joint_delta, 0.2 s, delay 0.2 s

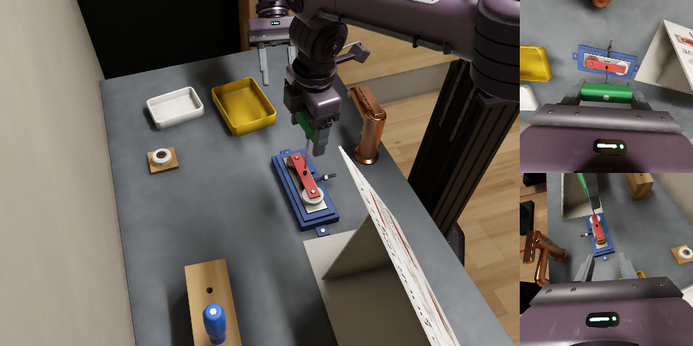R joints 28 46 -49 113 -54 -8 -137, 405 -7 162, 10 75 -66, 99 -14 0, 45. L joints 94 45 -107 117 -76 -5 170, 400 166 174, 1 0 -100, -16 99 0, 76. Torso joints 881. Base. Camera 612 704 774, -14 -61 -78, -97 24 -2

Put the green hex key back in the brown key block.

R549341419383495451446497 L619515417455528589270490 B500500500
